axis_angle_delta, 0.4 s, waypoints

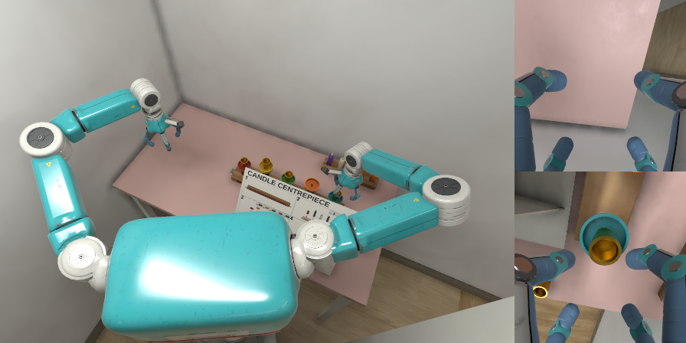R 329 -472 195, -2 -3 -100, 50 -87 2, 60, tips 0 -37 123, 37 0 123, 0 37 123, -37 0 123. L 504 170 334, 1 0 -100, -92 -39 -1, 78, tips 0 45 123, 45 0 123, 0 -45 123, -45 0 123. Base. Camera -198 -112 1177, 54 -4 -84, -7 -100 0

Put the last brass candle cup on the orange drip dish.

right position: -4.9 -6.6 -3.2; rotation: -0.82 0.55 0.16 0.3; gripper: 6.1; thumb: 0.0 0.0 0.0; index: 0.0 0.0 -0.1; middle: 0.0 0.0 0.0; ring: 0.0 0.0 0.0
left position: 0.0 0.0 0.0; gripper: 7.8; thumb: 0.0 0.0 0.0; index: 0.0 0.0 0.0; middle: 0.0 -0.1 0.0; ring: 0.0 0.0 0.0
base: 0.0 0.0 0.0
